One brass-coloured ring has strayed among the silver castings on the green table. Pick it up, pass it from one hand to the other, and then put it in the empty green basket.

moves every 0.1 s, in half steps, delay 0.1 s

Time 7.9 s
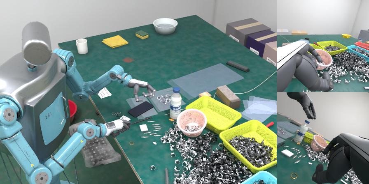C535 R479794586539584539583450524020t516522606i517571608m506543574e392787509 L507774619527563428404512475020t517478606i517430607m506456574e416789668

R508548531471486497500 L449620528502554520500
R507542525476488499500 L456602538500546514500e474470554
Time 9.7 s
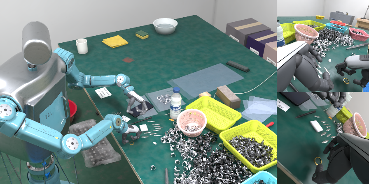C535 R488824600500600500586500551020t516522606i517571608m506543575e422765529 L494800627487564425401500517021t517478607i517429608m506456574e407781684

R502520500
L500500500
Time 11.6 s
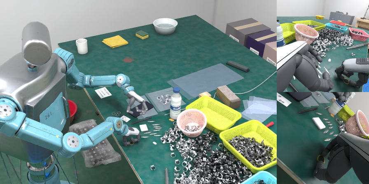C535 R488827600500600500586500551008t518529607i518562608m506543571e423765531 L494800626487564425401500517021t517478607i517429608m506456574e407781684

Rm500500497
hold
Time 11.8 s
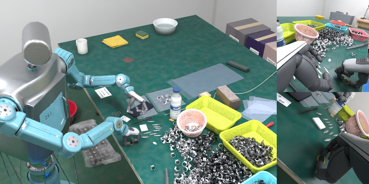C535 R488827600500600500586500551008t518529607i518562608m506543569e423765531 L494800626487564425401500517021t517478607i517429608m506456574e407781684

R500496500m500500497 L500500496497500506500
R500490500 L501500490492500517500
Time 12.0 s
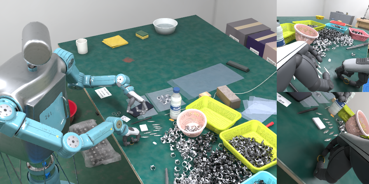C535 R488827600500600500586500551008t518529607i518562608m506543568e423765531 L494800626487564424401500517021t517478607i517429608m506456574e407781684

R502478500502502500500 L502500488489498526500
R502470500504502500500m500501498e512482482 L502500486487498528500
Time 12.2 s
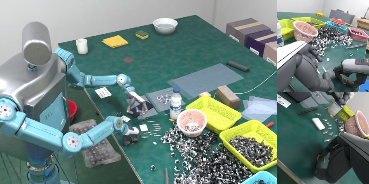C535 R488826600500600500586500551008t518530607i518562608m506543566e423765531 L494800625483560422402493517021t517478607i517429608m506456574e408781684

R502466500514502498500e510486467 L500500486487498526500
R500468498528504495500e496504452 L500500486489498526500
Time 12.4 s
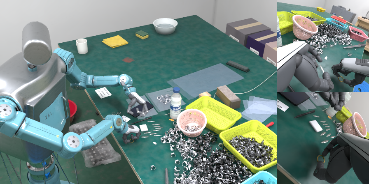C535 R488822600500600502587499550009t518530607i518562608m506544565e424763529 L494800623477555419403484517021t517478607i517429608m506456574e411781683

R500472496535506494500e487516445 L502500484489496526500
R501472496537506493500e482518450 L502500484487496526500
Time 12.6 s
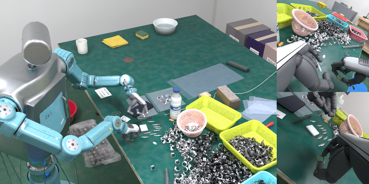C535 R488819600503599513587491548009t518530607i518562608m506544565e424763524 L494800622473549417404476517021t517478607i517429608m506456574e413781683

R502476498537506493500e476524457 L502500486487498526500
R500476498537506491500e471528463 L500500486487498526500
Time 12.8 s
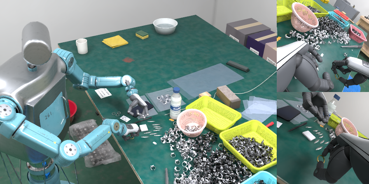C535 R489816600505596526588483544009t518530607i518562608m506544565e422765519 L494800620470542414407468517021t517478607i517429608m506456574e415781682

R502478498537506491500 L500500486489498526500
R502478498537506491500 L500500484489498526500
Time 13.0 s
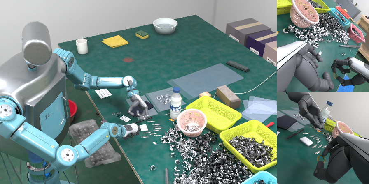C535 R489813600509592538588475540009t518530607i518562608m506544565e420768515 L494799619467536413410460518021t517478607i517429608m506456574e417781681

R502480498537506491500 L502500484489498526500
R502482498537506491500 L500500484487498526500
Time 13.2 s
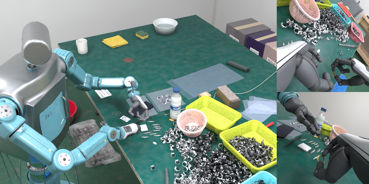C535 R489811601513586550588467534009t518530607i518562608m506544565e416771513 L494799617465529411414453519021t517478607i517429608m506456574e419782680

R502482500537506491500 L500500486487496526500
R502482500537506493500 L500500486487496526500
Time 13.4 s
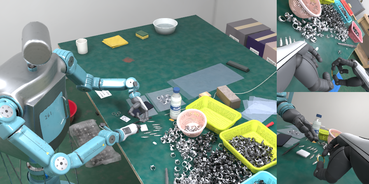C535 R490808601516578561588460527009t518530607i518562608m506544565e413774511 L494799615463521410419446521021t517478607i517429608m506456574e420782679

R502482500537506493500 L500500486489498526500
R504484500537506491500 L498500484489498526500
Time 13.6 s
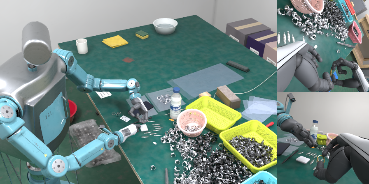C535 R490806601520568570587455519009t518530607i518562608m506544565e410777511 L494798614463513408424439522021t517478607i517429608m506456574e421782678

R502484502537506491500 L498502484487498526500
R502482502539506491500 L496502484487498526500
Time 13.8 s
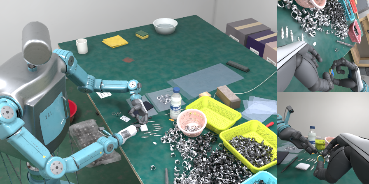C535 R490804601523558578586450511009t518530607i518562608m506544565e407779512 L494798612462506408430433524021t517478607i517429608m506456574e422783677

R502482502537506491500 L496502486489498526500
R502482502537506491500 L496500486489498526500
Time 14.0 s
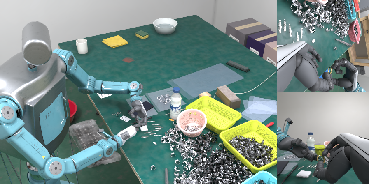C535 R491802602526546585585447502009t518530607i518562608m506544565e406780513 L493798610463498407436428527021t517478607i517429608m506456574e423783676

R502484502537506493500 L496500486487498526500
R502482502537506493500 L496500484487498526500
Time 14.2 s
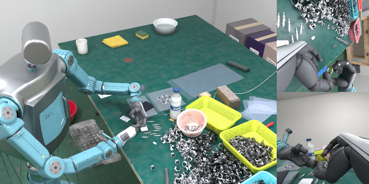C535 R491799602529533590583445493009t518530607i518562608m506544565e405782515 L493798609464491407443424530021t517478607i517429608m506456574e424784675

R500486502528506495500 L497500488490498519500
R500494502514504496500
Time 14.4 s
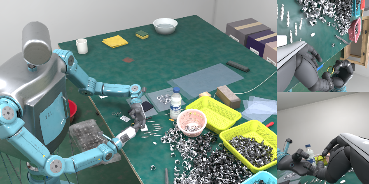C535 R492797602532521592582444484009t518530607i518562608m506544565e404782518 L493797607466483408450420533021t517478607i517429608m506456574e424784673

R500498500
hold
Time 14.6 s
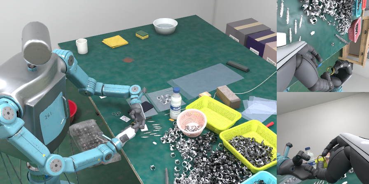C535 R492796602533518593581444482009t518530607i518562608m506544565e404783520 L492797607466482408451420534021t517478607i517429608m506456574e424785673

hold
L494496487504500500500
L491492473506500499500
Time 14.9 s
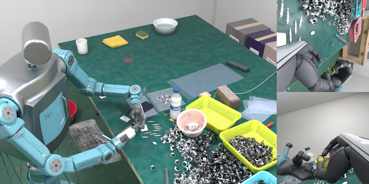C535 R492796602533518593581444482009t518530607i518562608m506544565e404783520 L492797607466482408451420534021t517478607i517429608m506456574e424785673

L488492469
L491494475502500500500
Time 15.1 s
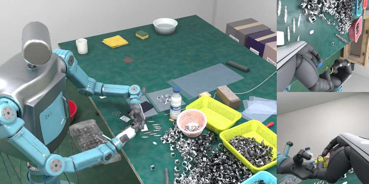C535 R492796602533518593581444482009t518530607i518562608m506544565e404783520 L491797604466484407451419532021t517478607i517429608m506456574e424785673

L492496481
L494498487
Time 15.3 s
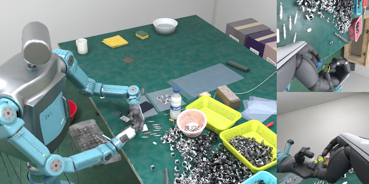C535 R491796602533518593581444482009t518530607i518562608m506544565e404783520 L490796602466485407451419531021t517478607i517429608m506456574e423785672

L497500492
hold
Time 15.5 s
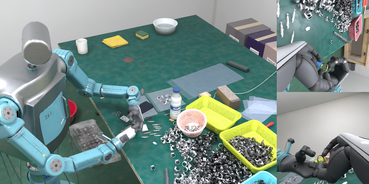C535 R492796602533518593581444482009t518530607i518562608m506544565e404783520 L490796600466485407451419531021t517478607i517429608m506456574e423785672

hold
hold
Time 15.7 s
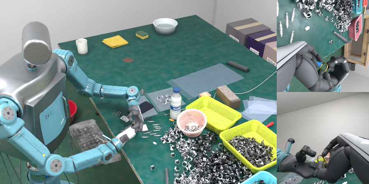C535 R492796602533518593581444482009t518530607i518562608m506544565e404783520 L490796600466485407451419531021t517478607i517429608m506456574e423785672

Lt501495500i501505500
hold
Li501505500
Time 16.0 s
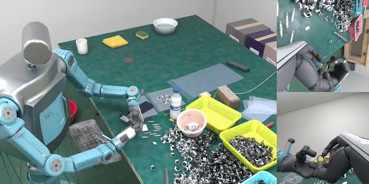C535 R492796602533518593581444482009t518530607i518562608m506544565e404783520 L490796600466485407451419531017t517476607i517431608m506456574e423786671

Lt500498500i500505500
Lt500498500i500505500
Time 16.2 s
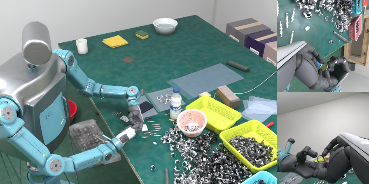C535 R492796602533518593581444482009t518530607i518562608m506544565e404783520 L490796600466485407451419531013t517473607i518435608m506456574e423786671

Lt500498500i500505500
Lt500497500i500500499
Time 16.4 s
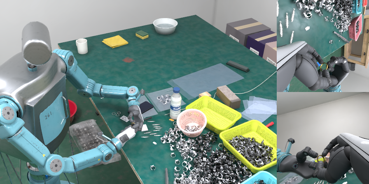C535 R491796602533518593581444482009t518530607i518562608m506544565e404783520 L490796600466485407451419531011t517472607i518437608m506456574e423786671

Lt500496500
Lt500500499i501503499m500500499
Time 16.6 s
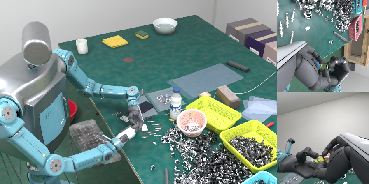C535 R491796602533518593581444482009t518530607i518562608m506544565e404783520 L490796600466485407451419531009t517471607i518437608m506456574e423786671

Lt500499498i501506498m500500497
hold
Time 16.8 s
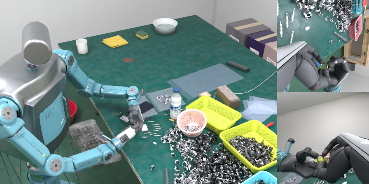C535 R491796602533518593581444482009t518530607i518562608m506544565e404783520 L490796600466485407451419531009t517471606i518437608m506456574e423785671

Lt500498499m500500497
Rt499503497i500495499 Lm500500497
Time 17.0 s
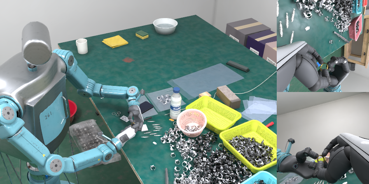C535 R491796602533518593581444482009t518530607i518562608m506544565e404783520 L490796600466485407451419531009t517471606i518438608m506456572e423785672

Li501504499m500500497
Lm500500497
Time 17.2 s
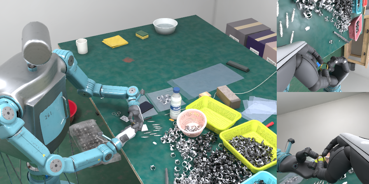C535 R492796602533518593581444482008t518530607i518562609m506544565e404783520 L490796600466485407451419531008t517470606i518438607m506456570e423785671

Rt500502499i501496499
Rt500499501i500501500 Lm500500497
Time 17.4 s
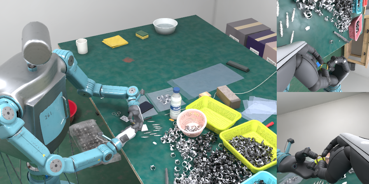C535 R492796602533518593581444481005t517532605i518560608m506544565e404783520 L489796600466485407451419531008t517470607i518438608m506456568e423785672

Rt500497502i499503501
Rt500497501i499504500
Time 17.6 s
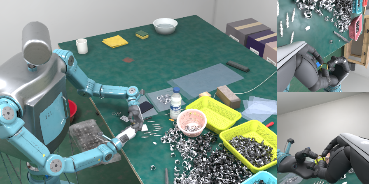C535 R492796602533518593581444482006t517531606i518561608m506544565e404783520 L490796600466485407451419531008t517470607i518438608m506456566e423786672

Rt500496501
Rt500495502i499505500m500500501
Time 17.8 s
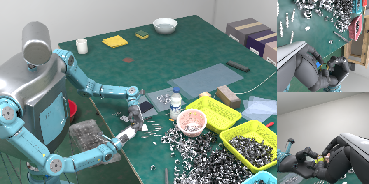C535 R491796602533518593581444482010t517529606i518564609m506544565e404783520 L490796600466485407451419531008t517470607i518438608m506456565e423785672

Rt500493501i499507500m500499503
Ri499507499m500499506
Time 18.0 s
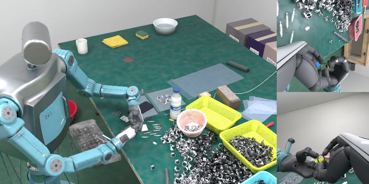C535 R491796602533518593581444482014t517526608i517566609m506544565e404783520 L490796600466485407451419531008t517470607i518438608m506456565e423786672

Rt500497499m500500506
Rm500500505
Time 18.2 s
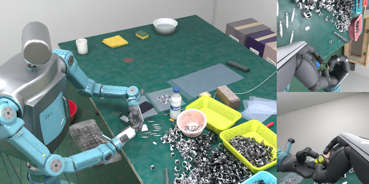C535 R491796602533518593581444482020t517522607i517572608m506543570e404783520 L490796600466485407451419531008t517470607i518438608m506456565e423786671

R500500498m500500504 L500500502
R497498490 L503502508
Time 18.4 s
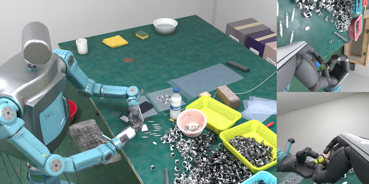C535 R491796602533518593581444482021t517522607i517572608m506543572e404783520 L490796600466485407451419531008t517470607i518438608m506456565e423786671

R493494479 L506502513t501498499m500499499
R488490465494500503500 L506502517502498500500
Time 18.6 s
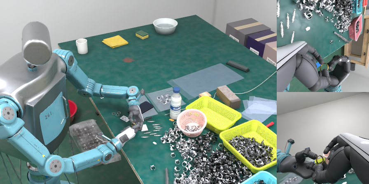C535 R491796601533518593581444482021t517522607i517572608m506543574e403783519 L490796601466485407451419531008t517470607i518438608m506456565e423785672

R484486456487500506500 L506498517506496499500
R482482454477500509500 L512486517514490500500
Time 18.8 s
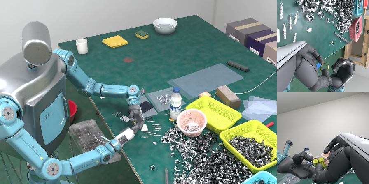C535 R490795597533521592582445483021t517522607i517572608m506543574e402784515 L491796603467486407451418530008t518470607i518438608m506455564e423785672

R484478456469500510500 L522476517524482499500
R485474462465498512500 L534470518530476498500
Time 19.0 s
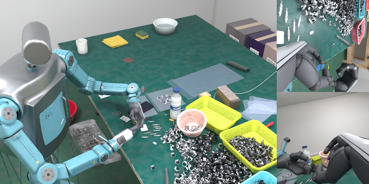C535 R488793592532530590583446488021t517522607i517572608m506543574e398784509 L492795604471491405449417523009t518470607i518438608m506455564e423784674

R488474465465498512500 L549470518532474498500
R490474469463500513500 L563472518532476500500
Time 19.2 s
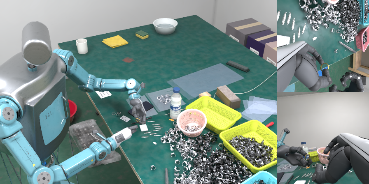C535 R486791588530543585586449495021t517522607i517572608m506543574e396784504 L497792606479503402447415509009t518470607i518438608m506455564e424782678

R490476471463500513500 L573474519532476500500
R488476469463500513500 L585476520532476498500
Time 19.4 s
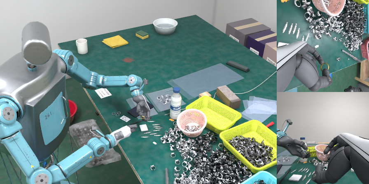C535 R485788584528558577588454503021t517522607i517572608m506543574e395783500 L506789608490517402447415491008t518470607i518438608m506455564e431777680

R488478469467500512500 L593478519532476498500
R493486479479500509500 L599480518532476498500
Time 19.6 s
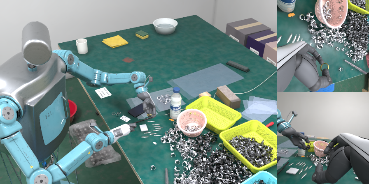C535 R484787581526566571590457507021t517522607i517572608m506543574e396782498 L513788610496525403448417481008t518470607i518438608m506455564e435775680

L603480517532474498500
R500502498 L607482517530474498500
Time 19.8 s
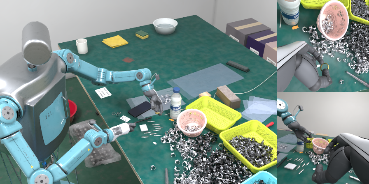C535 R483786579524571567591460510021t517522607i517572608m506543574e397780496 L524786612504536407450420467008t518470607i518438608m506455564e443771678

L607484515530476498500
L607486515530478500500
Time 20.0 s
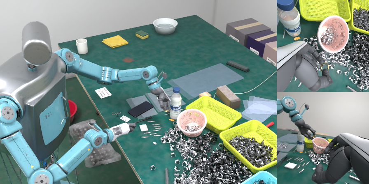C535 R483786579524571567591460510021t517522607i517572608m506543574e398780496 L536785614513545412453424454008t518470607i518438608m506455564e451767673

L607486515532476498500
L606488513532476498500
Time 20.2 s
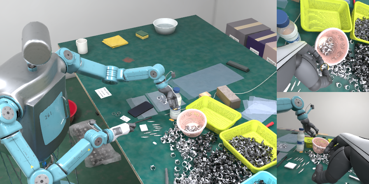C535 R483786579524571567591460510021t517522607i517572608m506543574e398780496 L547783616519555418457430443008t518470607i518438608m506455564e459762667

L602490511530476498500
L584492510526480499500
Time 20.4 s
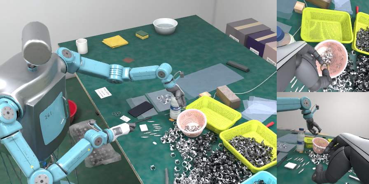C535 R483786579524571567591460510021t517522607i517572608m506543574e398780496 L558782618526563427462437432008t518470607i518438608m506455564e466756659

L561496506522484499500
L551498506518486498500
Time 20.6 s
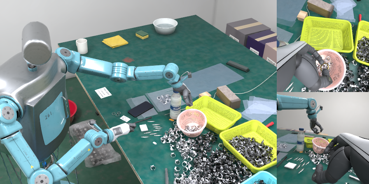C535 R483786579524571567591460510021t517522607i517572608m506543574e398780496 L567782619531569435467443425008t518470607i518438608m506455564e472748651

L543498505516490498500
L524500501510494499500t500498497i500503499
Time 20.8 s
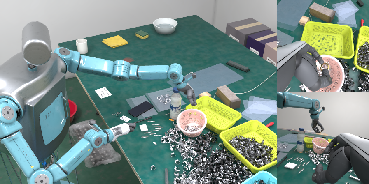C535 R483786579524571567591460510021t517522607i517572608m506543574e398780496 L572781620534573440470448420008t518470607i518438608m506455564e475741644

hold
hold
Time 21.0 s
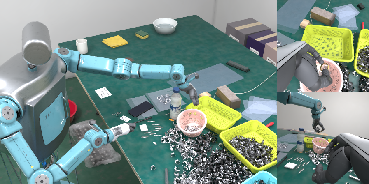C535 R483786579524570567591460510021t517522607i517572608m506543574e398780496 L574781620535574443472450418008t518470606i518438608m506455564e477735638

hold
R500500500
